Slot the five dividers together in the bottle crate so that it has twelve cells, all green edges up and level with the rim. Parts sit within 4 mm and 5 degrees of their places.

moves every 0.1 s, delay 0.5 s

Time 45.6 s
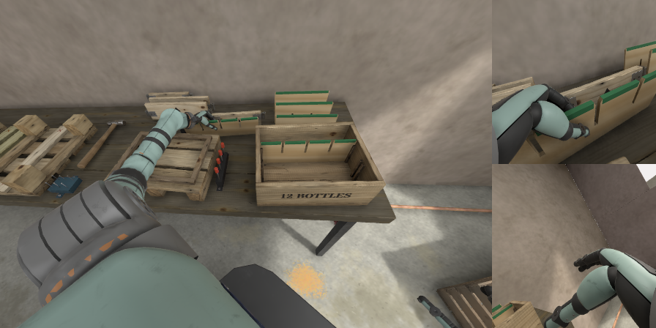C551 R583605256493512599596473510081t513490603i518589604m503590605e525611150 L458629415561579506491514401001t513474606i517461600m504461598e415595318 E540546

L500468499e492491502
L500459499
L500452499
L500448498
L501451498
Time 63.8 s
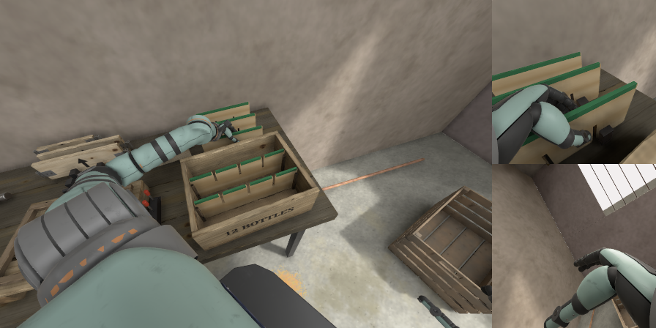C551 R583604256493512599596473510081t513490603i518589604m503590605e524611150 L483626388560580505517493402028t512481605i518440605m503440605e404588314 E540546

Li500516495m500515493
Li499516494m501515492
Lt500494499i499515493m501513491
Lt500491498i498514492m501512492
Lt500485496i498514491m501512490
Lt501479493i498513491m501512489
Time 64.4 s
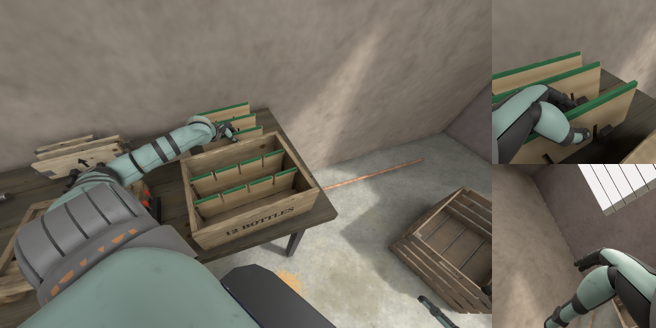C551 R583604256493512599596473510081t513490603i518589604m503590605e524611150 L482626388560580505517493402011t514472605i518448605m503448603e404588314 E540546

Lt501473491i497511493
Lt501473490m500511489
Lt501472489
hold
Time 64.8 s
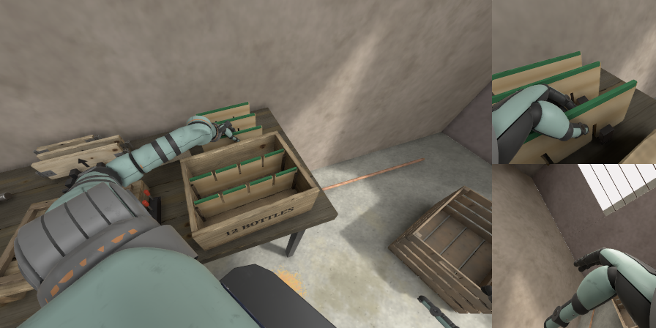C551 R583604256493512599596473510081t513490603i518589604m503590605e524611150 L482626388560580505517493402001t514472606i519459600m504459597e404588314 E540546

L500497499
L500490499
L501481499
L501471499
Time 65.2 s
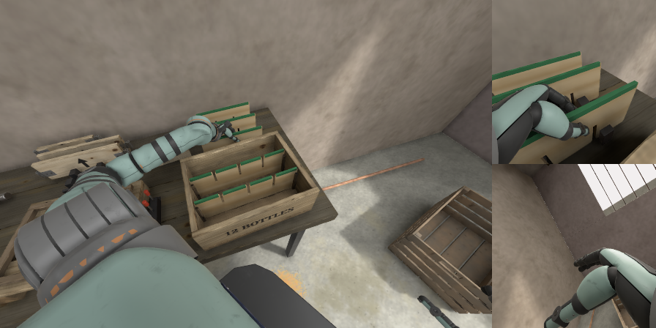C551 R583604256493512599596473510081t513490603i518589604m503590605e524611150 L482626388560580505517493402000t513473606i517461599m504460595e404588314 E540546

L500461499
L500454499
L500451499
L501454499
L501460499
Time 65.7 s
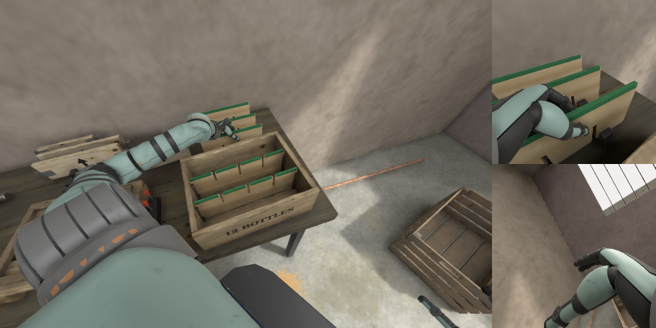C551 R583604256493512599596473510081t513490603i518589604m503590605e524611150 L483621388560580505517493402000t513473606i517461599m504460595e403584315 E540546

L500469499
L500479499
L501488499
hold
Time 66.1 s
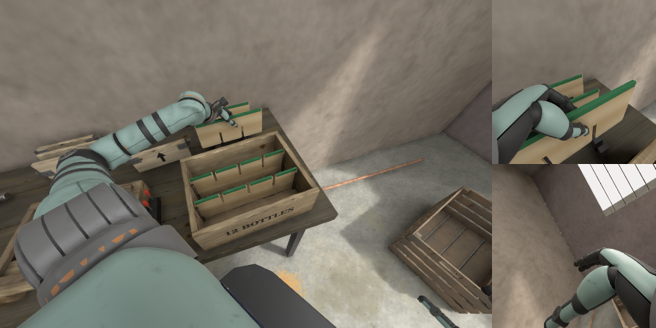C551 R583604256493512599596473510081t513490603i518589604m503590605e524611150 L482604388560580505518493402000t513473606i517461599m504460595e401575318 E540546

hold
hold
L502498496500503500500
L503498493500505500500
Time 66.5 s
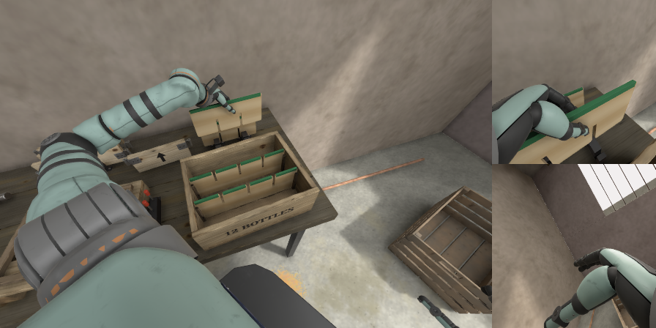C551 R583604256493512599596473510081t513490603i518589604m503590605e524611150 L482591388560580505518493402000t513473606i517461599m504460595e400566321 E540546

L505498490500508500500
L508497488500511500500
L510497486500513500500
L511497484500515500500
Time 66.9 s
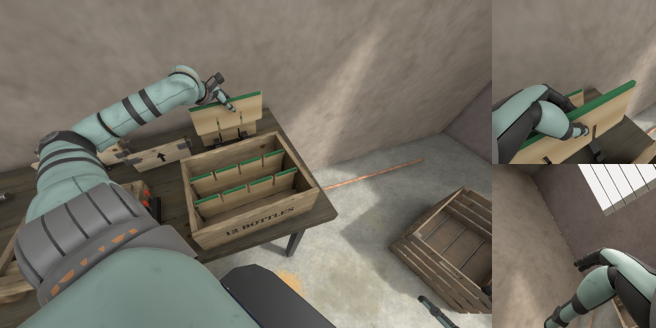C551 R583604256493512599596473510081t513490603i518589604m503590605e524611150 L483590388560580504517493402000t513473606i517461599m504460595e400565321 E540546

L511497482500517499500
L512497481500517499500
L513497481500517500500
L513497481500518500500
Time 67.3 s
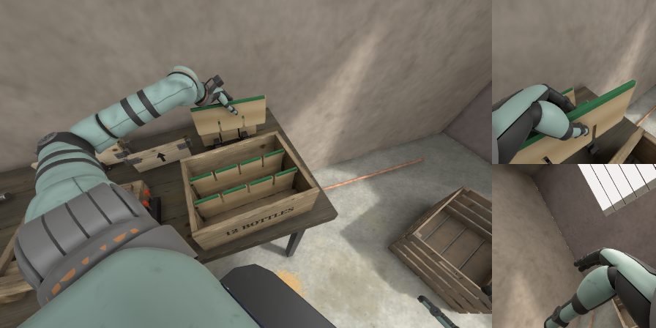C551 R583604256493512599596473510081t513490603i518589604m503590605e524611150 L485590384560580496503493400000t513473606i517461599m504460595e399566320 E540546

L513496481499518500500
L513496481499518500500
L513497481500518500500
L513497481500518500500
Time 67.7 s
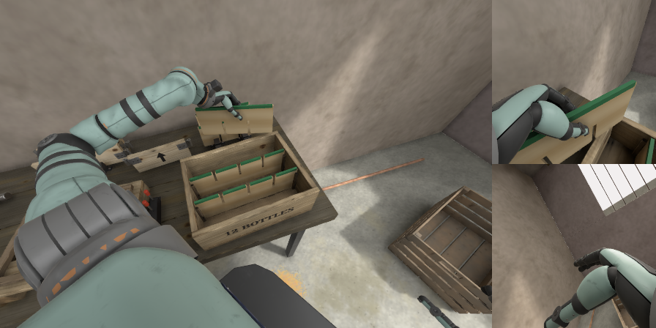C551 R583604256493512599596473510081t513490603i518589604m503590605e524611150 L490589376558579481478493403000t513473606i517461599m504460595e399566320 E540546

L513497480500518500500
L513497480500518500500
L513496481500517500500
L513496481499517500500
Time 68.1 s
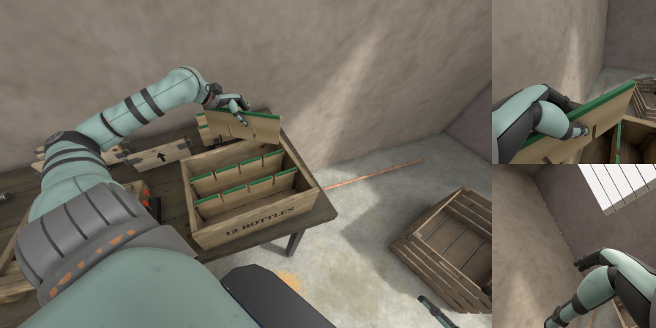C551 R583604256493512599596473510081t513490603i518589604m503590605e524611150 L496589367550579466452492413000t513473606i517461599m504460595e401566322 E540546

L513497480499518500500e515507510
L513497480500518500500e516508510
L513497481500517500500
L514497481500517500500
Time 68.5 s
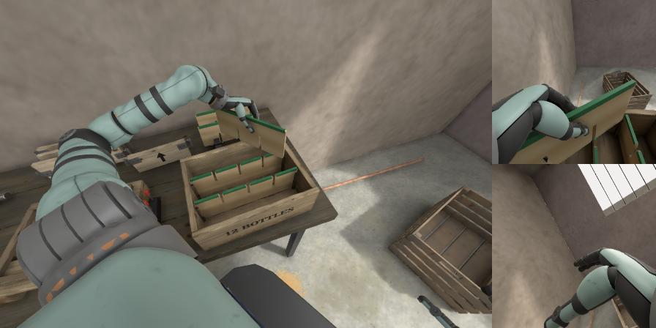C551 R583604256493512599596473510081t513490603i518589604m503590605e524611150 L502588357537580452428492431000t513473606i517460599m504460595e406568326 E540546

L513497481500517500500
L512498482500516500500
L510502485500513500500
L507506488500510500500
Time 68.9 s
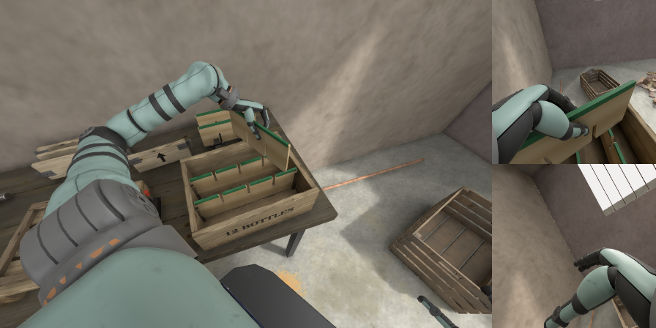C551 R583605256493512599596473510081t513490603i518589604m503590605e524611150 L506588350524579444413492451000t513473606i517460599m504460595e411570330 E540546

L504509492500506500500
L502510496
L500506498
hold
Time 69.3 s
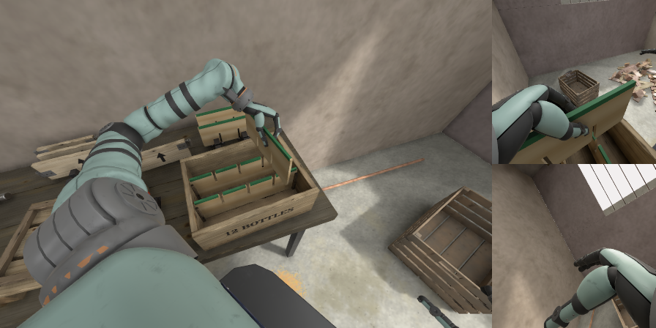C551 R583605256493512599596473510081t513490603i518589604m503590605e524611150 L511589342510579440404492474000t513473606i517460599m504460595e419572334 E540546

hold
L500501499
L500504499
L499504499
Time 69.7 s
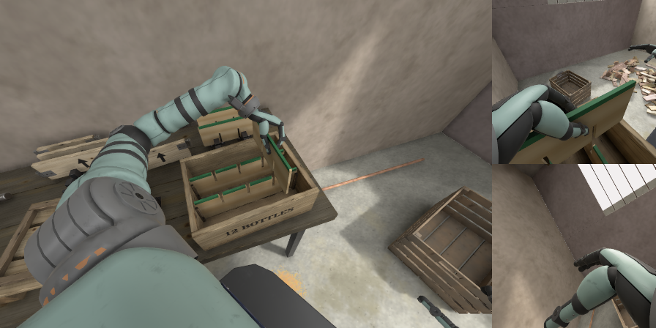C551 R583604256493512599596473510081t513490603i518589604m503590605e524611150 L512593339505579439402492481000t513473606i517460599m504460595e422575335 E540546

L499504499
L500504499
L500503499
L500503499501500501500
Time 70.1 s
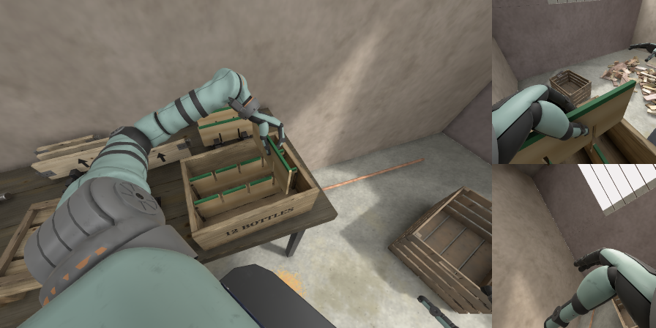C551 R583605256493512599596473510081t513490603i518589604m503590605e524611150 L512594339505579439402492481000t513473606i517460599m504460595e422576335 E540546

L500503499
L500502499
L499502498
L499501498
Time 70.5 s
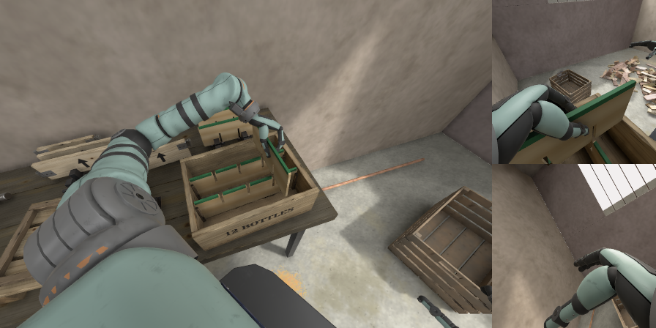C551 R583605256493512599596473510081t513490603i518589604m503590605e524611150 L512597340505579439402492481000t513473606i517460599m504460595e422577334 E540546

hold
hold
L501502499
L501508499
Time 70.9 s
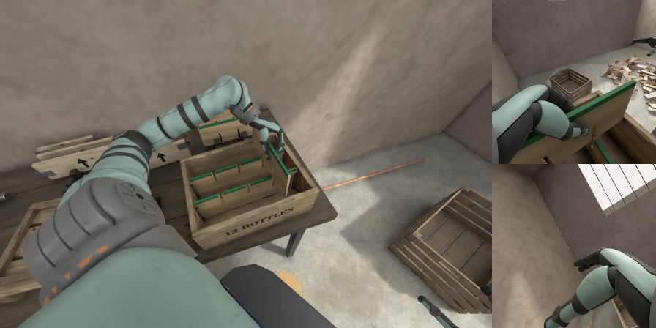C551 R583605256493512599596473510081t513490603i518589604m503590605e524611150 L512599340505580440402491481000t513473606i517460599m504460595e422578334 E540546

L500515498500501500500
L500520498e502516493
L500523499
L500525499
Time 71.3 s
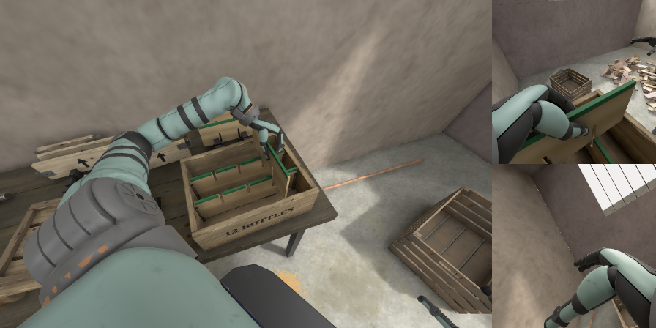C551 R583605256493512599596473510081t513490603i518589604m503590605e524611150 L512600340505580440402491481000t513473606i517460599m504460595e422579333 E540546

L499526498
L500524498
L500518499
L500513499
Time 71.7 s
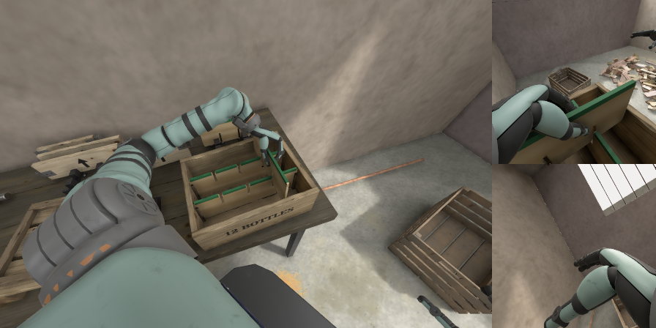C551 R583605256493512599596473510081t513490603i518589604m503590605e524611150 L512608340504579439402491482000t513473606i517460599m504460595e423583332 E540546

L500508499
L500505499
hold
hold
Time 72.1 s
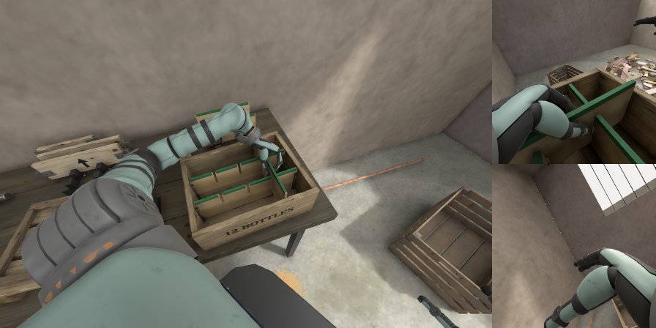C551 R583604256493512599596473510081t513490603i518589604m503590605e524611150 L512620339504579439402491482000t513473606i517460599m504460595e424590328 E540546

hold
Lt499496499i500506497m500504499
L500497499t499500500i500501500m500501500
L500490498t500501500i500499500m500499500
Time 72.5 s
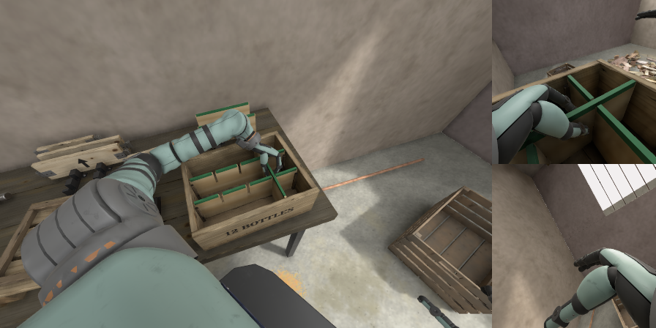C551 R583604256493512599596473510081t513490603i518589604m503590605e524611150 L512624340504579439402491482000t513473606i517460599m504460595e425592327 E540546

L500480498i499498500m500498500
L500469499t500501499i500498500m500497500
L499461500t500502499i500496500m500496501e497483509
L498457501499498499500t500510498i500485504m500486506
L496457506499495499500t500508499i500483505m499484508
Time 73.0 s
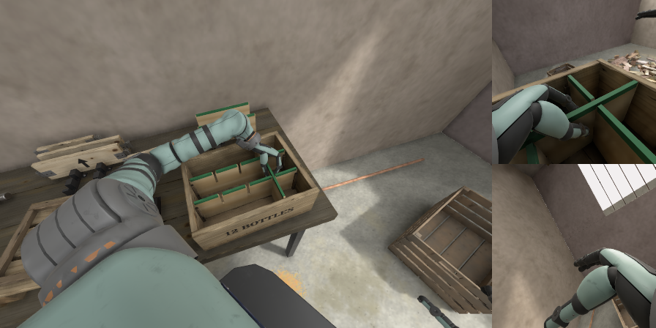C551 R583604256493512599596473510081t513490603i518589604m503590605e524611150 L512624340504580439402491482002t513475606i519461600m505460595e425592327 E540546

L490469515500490500500t500505499i500486504m499485507
L485483522500484500500m499492504
L483492525500482500500t500499500i500498501
L482497526500482500500
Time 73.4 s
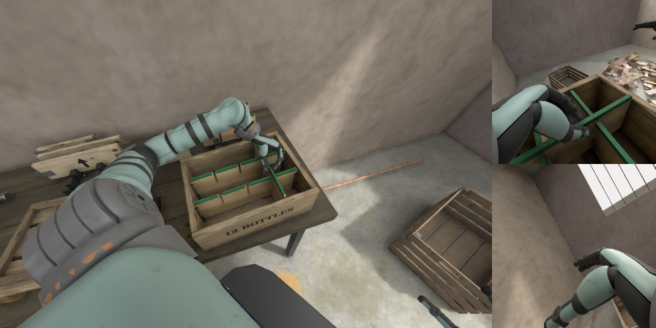C551 R583605256493512599596473510081t513490603i518589604m503590605e524611150 L512612340504580440402491482006t513476606i518458600m505457595e423586330 E540546

L482499527500481500500t500499500i500499501m500500501
L483499527500481500500e486499490
L483499526500482500500
L483499526501481500500
